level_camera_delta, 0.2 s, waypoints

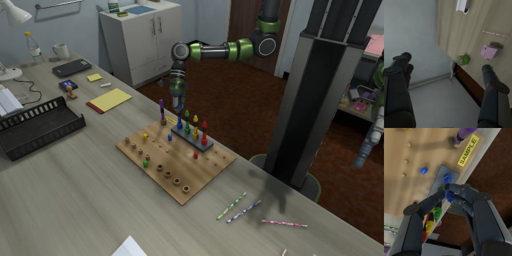R -63 631 878, 1 100 2, 22 -2 98, 8, tips 0 -13 146, 12 11 147, -12 13 147. L 367 369 352, -52 51 -69, 31 86 41, 126, tips 0 75 145, 12 -74 147, -12 -74 147. Base. Camera 775, 0 65 76, 100 1 0

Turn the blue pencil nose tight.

R499500499500570502492t500508497i500495498m500493497 L500500500 B500500500
